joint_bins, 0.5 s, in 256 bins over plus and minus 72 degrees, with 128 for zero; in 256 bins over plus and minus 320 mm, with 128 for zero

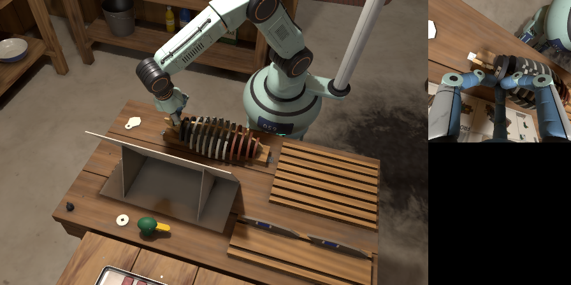R joints 41 23 90 -5 79 -129, 292 -321 999, -37 8 -92, 4 100 7, 6, tips 0 -14 132, 7 6 131, -7 6 131. Torso joints 230. Base. Camera 1077 29 1882, -61 -17 -77, -29 96 2

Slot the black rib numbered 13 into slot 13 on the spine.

127 133 132 128 119 130 0 128 128 128 128 128 128 128 128 128 128 128 128 128
